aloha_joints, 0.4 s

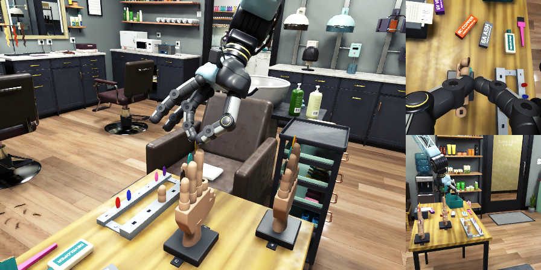R joints -22 37 -46 114 67 71 -66, 658 17 285, 10 57 -81, 99 1 13, 0, tips 0 -10 175, 30 94 177, 0 9 177, -30 94 176. Torso joints 611. Base. Camera 377 466 493, 48 -80 -37, -85 -53 5
[-0.390, 0.644, -0.810, 1.996, 1.177, 1.237, -1.150, 0.00, 0.000, -0.010, 0.175, 0.030, 0.094, 0.177, 0.000, 0.009, 0.177, -0.030, 0.094, 0.176, 0.611, 0.000, 0.000, 0.000]

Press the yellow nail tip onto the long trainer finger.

[-0.392, 0.642, -0.807, 1.999, 1.178, 1.234, -1.149, 0.00, 0.000, 0.008, 0.166, 0.030, 0.094, 0.177, 0.000, -0.022, 0.160, -0.030, 0.095, 0.176, 0.611, 0.000, 0.000, 0.000]
